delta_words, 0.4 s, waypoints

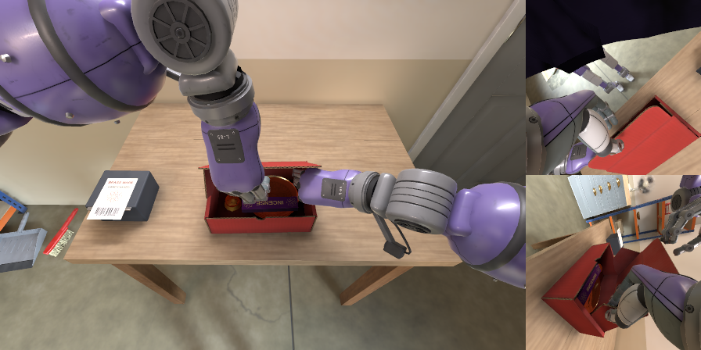R 102 414 292, 0 73 68, -100 -5 6, 0, tips 14 34 124, 19 46 124, 4 49 124, -12 59 120. L -23 284 239, 24 78 57, 0 -59 81, 28, tips 15 -25 124, 21 -69 125, 4 -68 125, -12 -69 122. Base. Head 0 52. Camera 548, 0 79 62, 100 0 0

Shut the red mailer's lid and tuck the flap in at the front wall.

R right 0 ccw 3 tipright 1t500499500i501501500m500502500r500502500 L left 3 down 29 away 25 tipaway 2 ccw 1 close 11t500493500i500505500m500506500r500507500 B500500500 E500499
